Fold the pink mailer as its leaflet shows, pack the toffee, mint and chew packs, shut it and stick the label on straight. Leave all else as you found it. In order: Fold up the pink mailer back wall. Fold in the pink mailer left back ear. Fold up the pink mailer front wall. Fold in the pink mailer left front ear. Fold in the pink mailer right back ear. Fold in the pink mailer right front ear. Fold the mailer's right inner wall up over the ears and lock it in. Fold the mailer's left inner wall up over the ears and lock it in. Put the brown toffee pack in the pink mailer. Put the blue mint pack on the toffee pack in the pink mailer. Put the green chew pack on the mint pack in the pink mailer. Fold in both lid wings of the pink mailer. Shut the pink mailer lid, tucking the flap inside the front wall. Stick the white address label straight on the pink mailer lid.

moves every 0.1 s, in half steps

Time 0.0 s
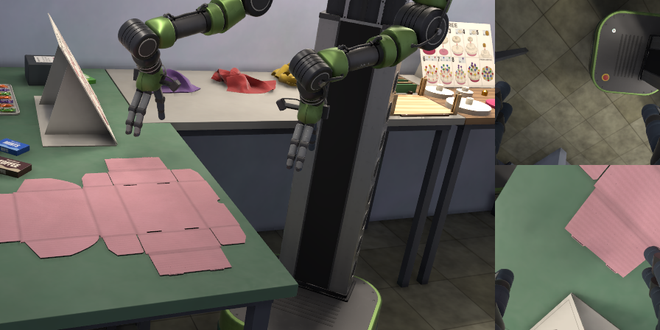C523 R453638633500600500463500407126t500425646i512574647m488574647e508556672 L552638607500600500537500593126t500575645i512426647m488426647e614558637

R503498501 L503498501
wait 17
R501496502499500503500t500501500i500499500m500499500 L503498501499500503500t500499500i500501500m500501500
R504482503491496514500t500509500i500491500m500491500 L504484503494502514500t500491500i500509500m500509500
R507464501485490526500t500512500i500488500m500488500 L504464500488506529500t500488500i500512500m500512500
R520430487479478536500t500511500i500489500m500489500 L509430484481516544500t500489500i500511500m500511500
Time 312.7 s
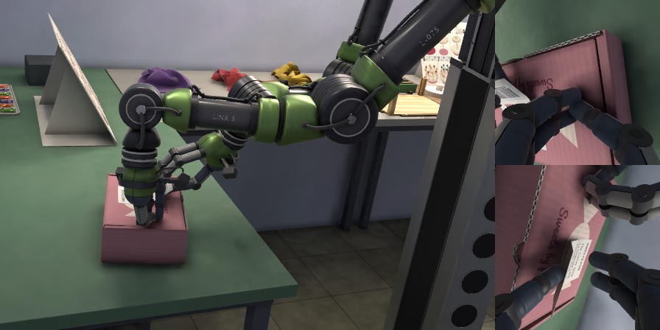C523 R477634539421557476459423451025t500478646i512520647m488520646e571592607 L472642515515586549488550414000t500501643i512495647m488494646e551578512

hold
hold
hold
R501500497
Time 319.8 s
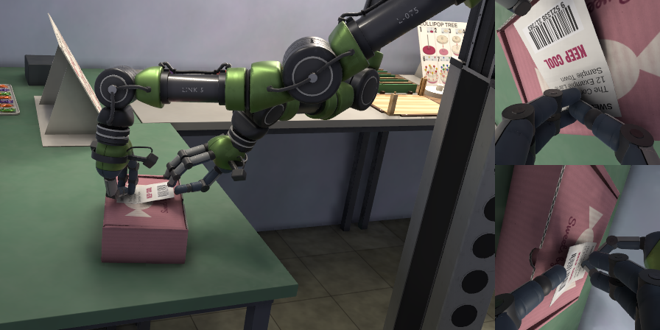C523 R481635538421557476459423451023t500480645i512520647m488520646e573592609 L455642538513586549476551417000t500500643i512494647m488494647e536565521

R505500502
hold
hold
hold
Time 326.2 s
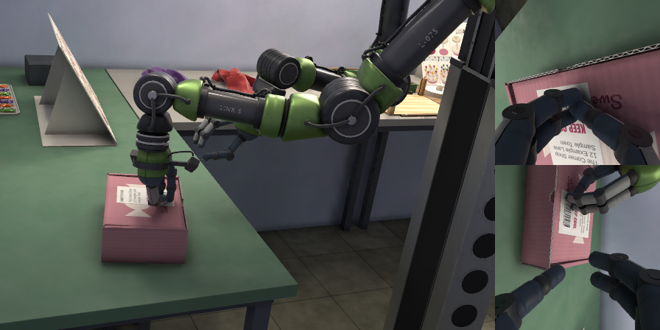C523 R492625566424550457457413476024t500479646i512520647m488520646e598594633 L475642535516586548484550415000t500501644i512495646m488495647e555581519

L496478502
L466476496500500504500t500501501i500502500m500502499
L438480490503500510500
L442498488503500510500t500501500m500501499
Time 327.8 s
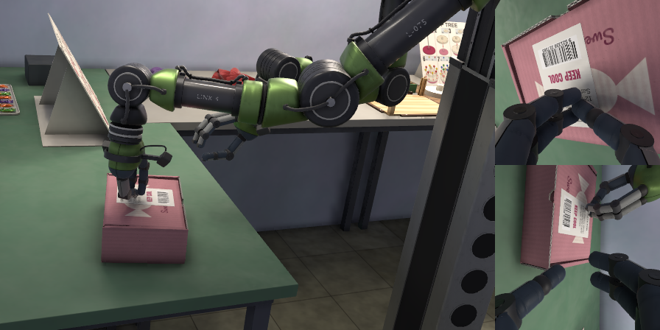C523 R492625566424550457457413476024t500479646i512520647m488520646e598594633 L459638532510587549480550416000t500503645i512495647m488496647e545574518

L467516493501500506500t500499500i500502499m500502499
L487528498t500498499i500503498m500503498
L499530498
L502522499
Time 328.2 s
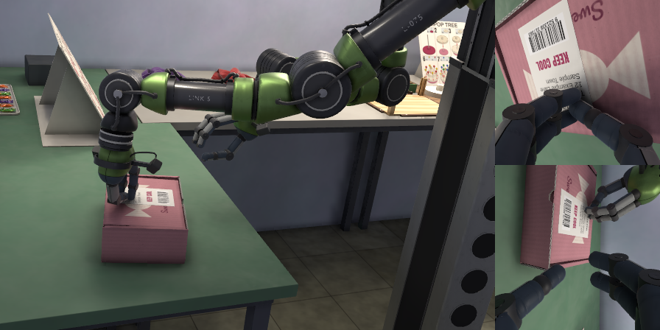C523 R492625566424550457457413476024t500479646i512520647m488520646e598594633 L456641531508586550479550416000t500500643i512494647m488495647e540570518

L503516501t500497499i500506497m500509497
L503506501t500499500i500505498m500509498
L504494503
L504484503
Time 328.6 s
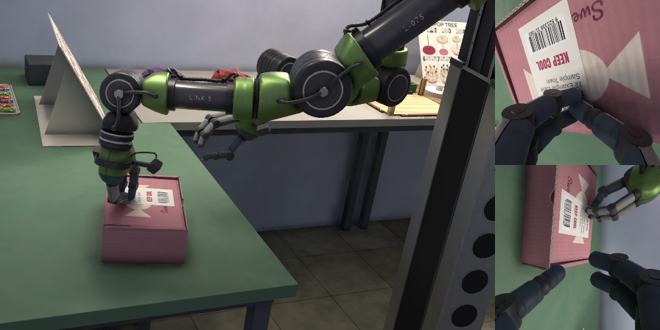C523 R492625566424550457457413476024t500479646i512520647m488520646e598594633 L456641532508586550479550416000t500501643i512495646m488495647e540570518

L503476501
L504476500t500502501i500502500m500501499
hold
hold
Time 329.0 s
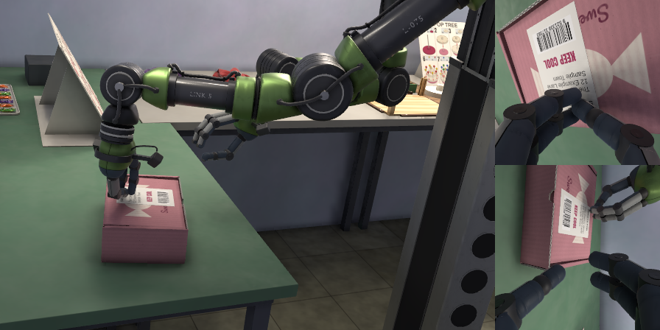C523 R492625566424550457457413475024t500479646i512520647m488520646e598594633 L456638532508587549479550416000t500503645i512495647m488496647e541571518

Lt500499500i500502499
hold
Lm500502499
L502498504t500501500m500502499
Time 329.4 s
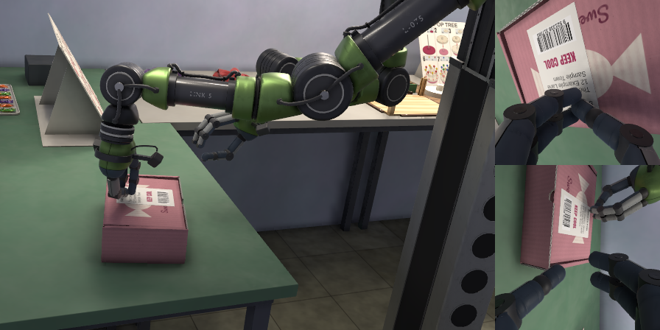C523 R492625566424550457457413476024t500479646i512520647m488520646e598594633 L456638532508587549479550416000t500503645i512495647m488496647e541571518

L499494523t500502500i500501499m500501499
L494490548
L490494566t500500501m500501499
L490502571t500499500i500502499m500502499
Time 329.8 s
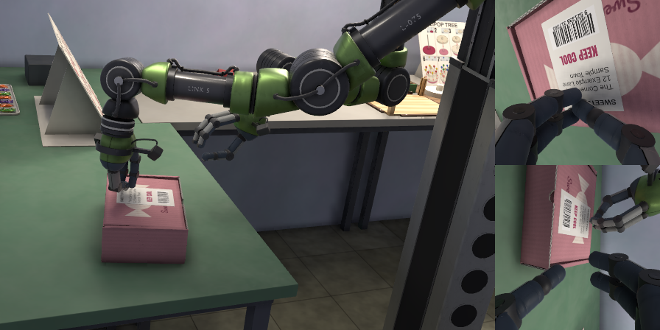C523 R492625566424550457457413475024t500479646i512520647m488520646e598594633 L455638539508587549479550416000t500503645i512495646m488496647e540570520

L493512551
L499522528t500501500m500501499
L500528509i500501499
L503530501
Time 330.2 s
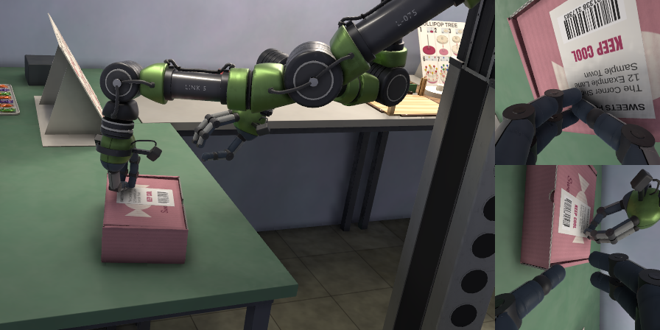C523 R492625566424550457457413476024t500479646i512520647m488520646e598594633 L454641544508587549479550416000t500502644i512495646m488495647e538567523

L502522499t500499500i500502499m500502499
Lt500496498i500507497m500507497
L504506503t500499500i500505498m500508498
L505494502i500506498m500509498
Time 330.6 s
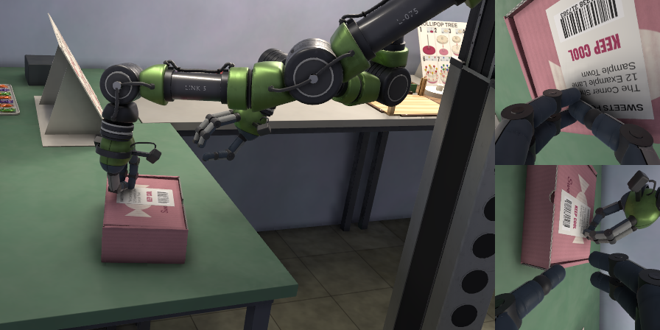C523 R493625566424550457457413476024t500479646i512520647m488520646e598594633 L454641544508586550479550416000t500500643i512494646m488495647e537566523

L505484502
L510476502t500498500
L540476506497500495500t500500501i500502499m500502498
L569486511497500490500t500500501
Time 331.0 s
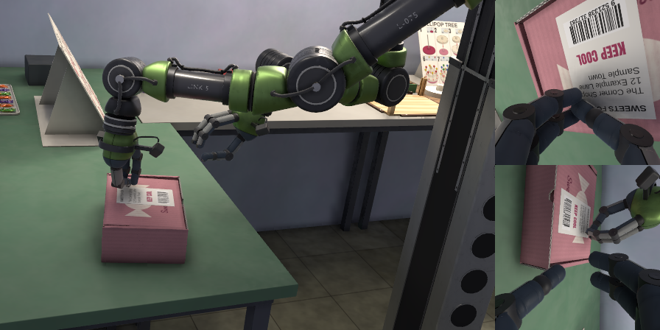C523 R492625566425550457457413476024t500479646i512520647m488520646e598594633 L457639545509587549480550416000t500503645i512495646m488497647e540569523

L565504511t500501500i500501500m500501499
L540518506t500500499i500502500m500502499
L515528503t500499499i500503499m500503499
L504532500t500497499i500505498m500504498
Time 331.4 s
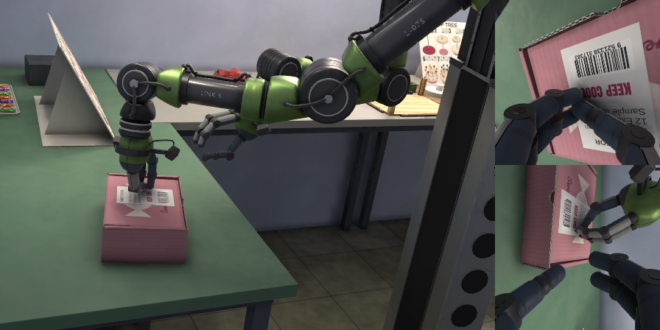C523 R492625566424550457457413476024t500479646i512520647m488520646e598594633 L463641546512587548481550415000t500502643i512495647m488496647e546574524

L502524499t500495498i500505497m500505497
Lt500494498i500507497m500510497
L503506501t500499500i500505498m500509498
L504496503t500499500i500505498
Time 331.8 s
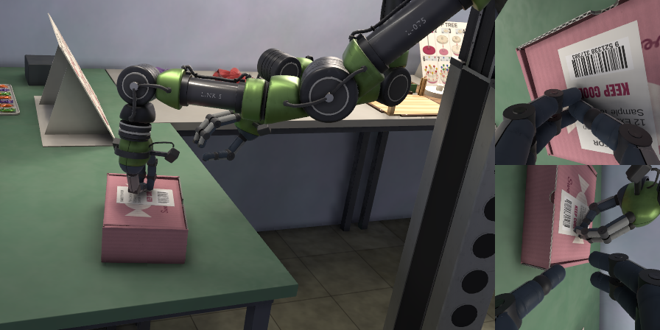C523 R493625566424550457457413476024t500479646i512520647m488520646e598594633 L463642546511587549481550416000t500501643i512495647m488495647e545574524

L504486503
L510478502
L540478506499500494500t500503501i500501500m500501499
L569486511497500490500m500500499
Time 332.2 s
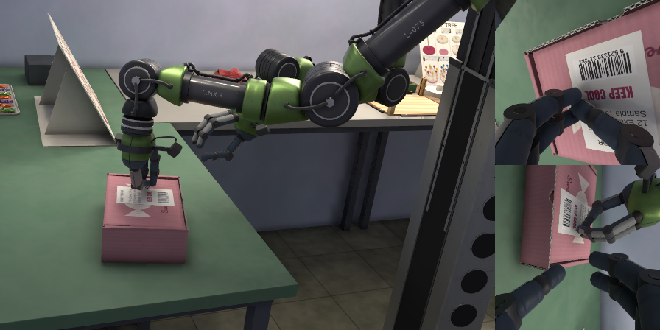C523 R492625566425550457457413476024t500479646i512520647m488520646e598594633 L466639546513587548482550415000t500503644i512495647m488497647e547575524

L565504511497500490500t500501501
L540518508t500499500i500502499m500502499
L514528501t500498499i500503498m500503498
L504532500t500499500i500502499m500502499
